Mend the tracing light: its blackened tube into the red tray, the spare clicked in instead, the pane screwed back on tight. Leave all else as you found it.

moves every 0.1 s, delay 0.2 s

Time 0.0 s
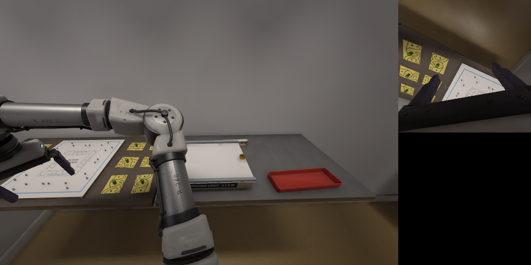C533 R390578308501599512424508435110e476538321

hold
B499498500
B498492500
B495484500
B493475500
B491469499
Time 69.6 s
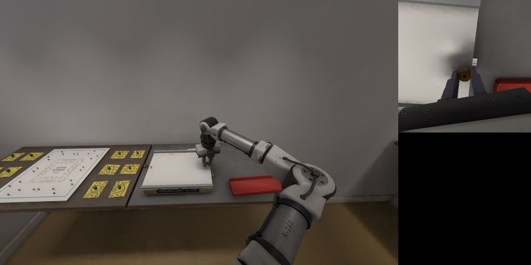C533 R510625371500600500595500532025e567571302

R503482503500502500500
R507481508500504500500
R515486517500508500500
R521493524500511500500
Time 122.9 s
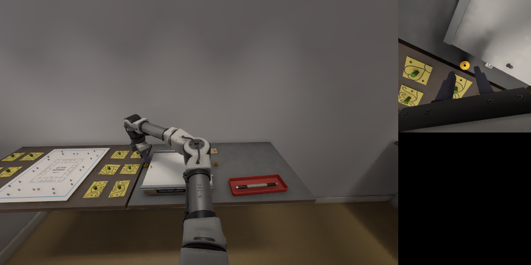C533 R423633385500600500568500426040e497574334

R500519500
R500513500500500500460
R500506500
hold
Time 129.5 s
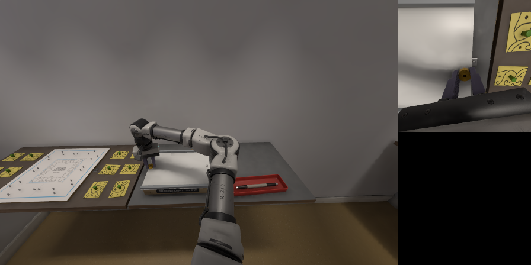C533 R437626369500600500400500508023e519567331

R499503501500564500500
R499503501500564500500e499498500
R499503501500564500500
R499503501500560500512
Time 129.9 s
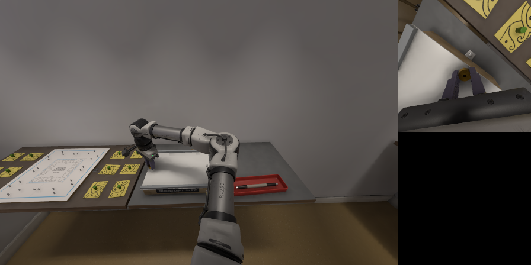C533 R437626369500600500444500583023e518565331

R499503501500540500500
hold
hold
hold
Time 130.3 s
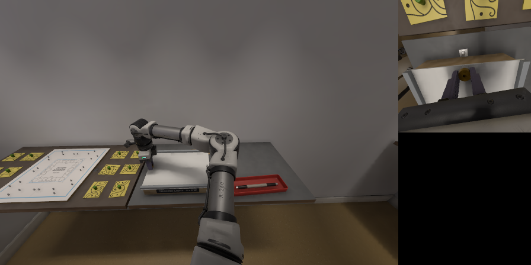C533 R437627369500600500487500599029e518563331

hold
R500499500500496501500
R500499500500476500500
R500500500500453500500
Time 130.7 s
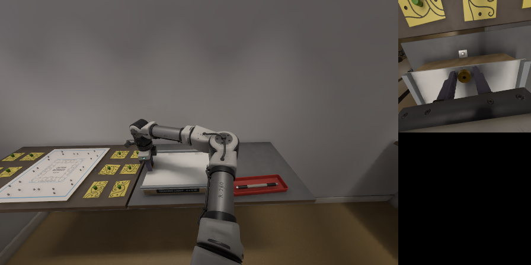C533 R437627369500600500485500599035e518564331

R500500500500439500500
R500500500500437500500
R500500500500437500500
R500500500500437500500
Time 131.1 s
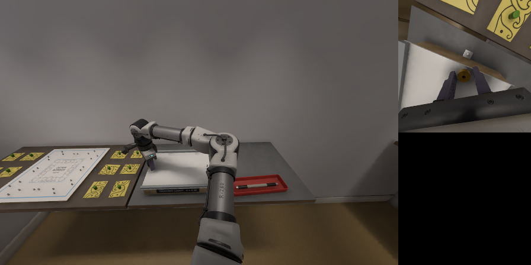C533 R437627369500600500421500562035e518566331

R501499500500436500500
R500499500500436501500
R500500500500437501500
R500500500500437500500
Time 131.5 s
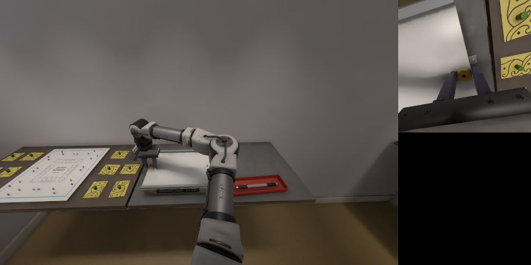C533 R437627369500600500406500466035e519567331

R501500500501437500500
R500500500501437500500
R500500500500437500500e502508500
R499499500500436500500
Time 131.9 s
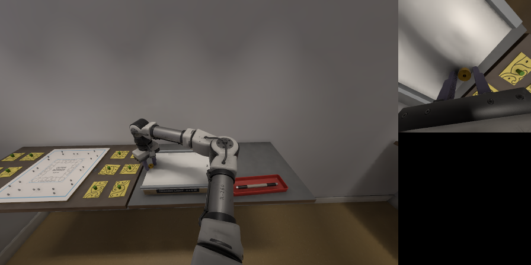C533 R437627369500600501467501405035e519569331

R500500500500436500500
R501500500500437500500
R501500500500437500500
R500499500500437500500
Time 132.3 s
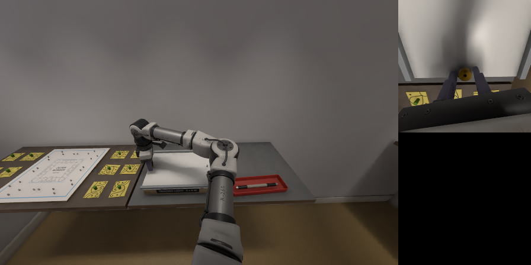C533 R437627369500600500544500410035e519571331

R499499500500437500500
R499500500500436500500
R500500500500436500500
R501500500500437500500
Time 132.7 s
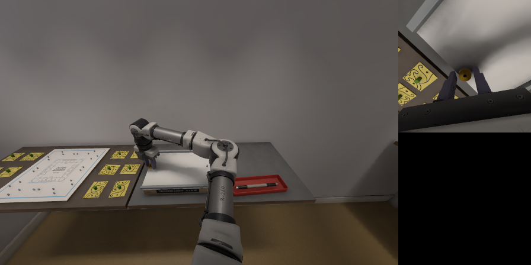C533 R437626369500600500598500479035e519572331

R501500500500437500500
R500500500500441500465
R500500500500461500500
hold
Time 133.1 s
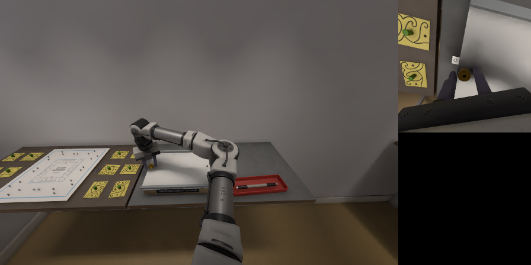C533 R437626369500600500579500562035e519573331

hold
hold
R500500500500500500500
hold
hold
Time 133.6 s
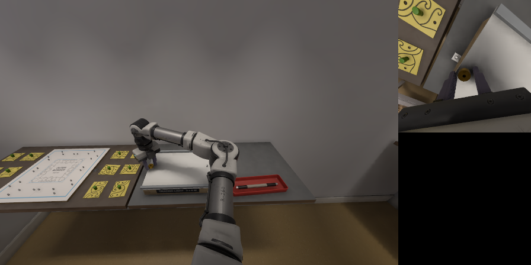C533 R437626369500600500570500572035e519573331

hold
hold
R500500500500504500500
R500500500500525500500e500502500
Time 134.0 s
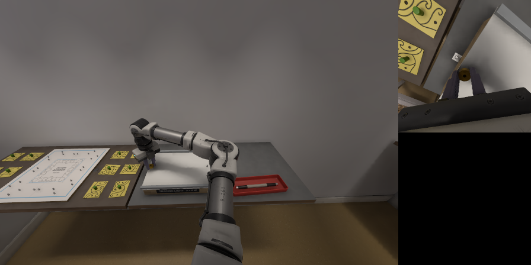C533 R437626369500600500569500572023e519573331

R500500500500548500500
R500500500500560500500
R500500500500563500500
R500500500500564500500
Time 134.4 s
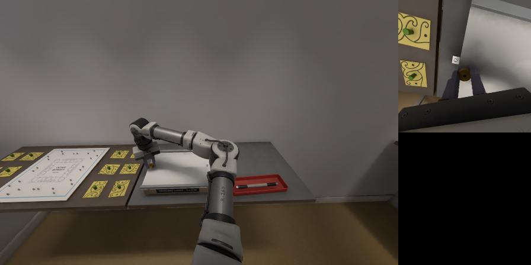C533 R437626369500600500597500525023e519572331

R500500500500564500500e500499500
R500500500499563500500
R500500500499563500500
R500500500500563500500
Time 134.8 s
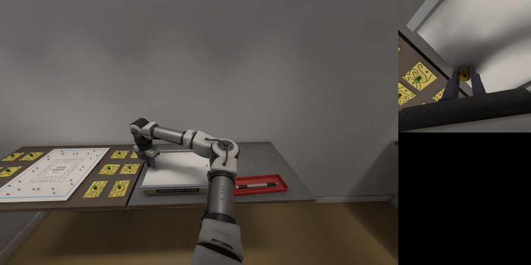C533 R437626369500600500579500439023e519571331

R499500501500563500500
R499500501500563500500
R499500501500564500500e500499500
R499500501500564500500
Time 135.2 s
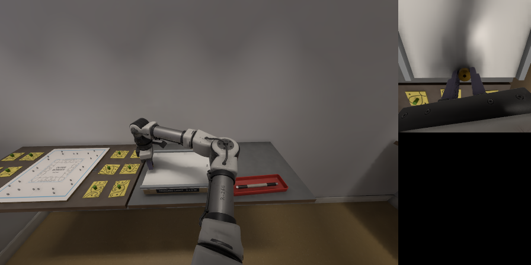C533 R437626369500600500503500400023e519569331

R499500501500564500500
R499500501500563500500
R499500501500563500500
R499500501500563500500
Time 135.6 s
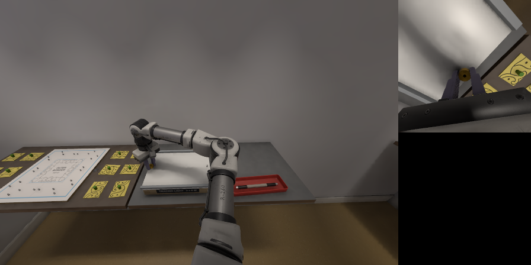C533 R437626369500600500423500436023e519569331

R499500501500564500500
R500500501500564500500
R500500501500563500500e499498500
R500500501500563500500
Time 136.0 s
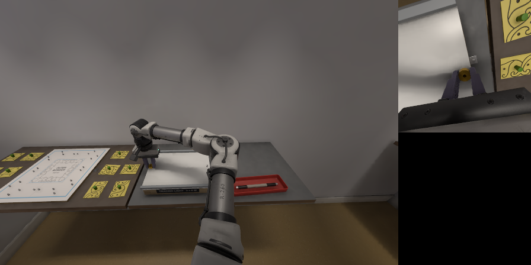C533 R437626369500600500402500521023e519566331

R500500501500564501500
R500500501500564500500
R500500501500559500500
R500500501500538500500
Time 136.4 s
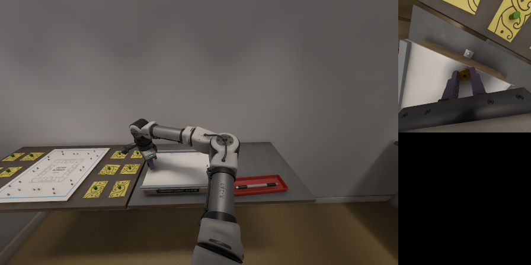C533 R437626369500600500455500589023e519564331

R500500501500516500500
hold
hold
R500500501500499500512
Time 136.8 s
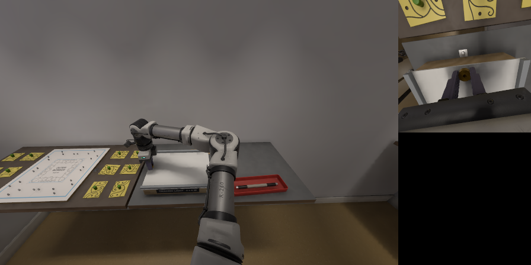C533 R437626369500600500488500599023e518563330

hold
hold
hold
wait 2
R500500500500496500500
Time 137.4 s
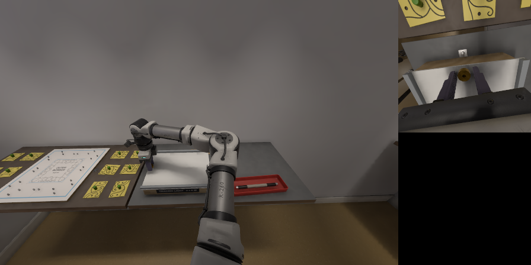C533 R437626369500600500488500599035e518563330

R500500500500475500500
R500500500500452500500
R500500500500440500500
R500500500500437501500
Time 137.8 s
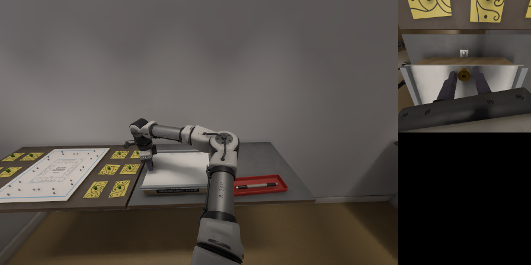C533 R437626369500600500456500590035e518564331

R500500500500437500500
R501501500500437500500
R500500500500436500500
R500500500500436500500
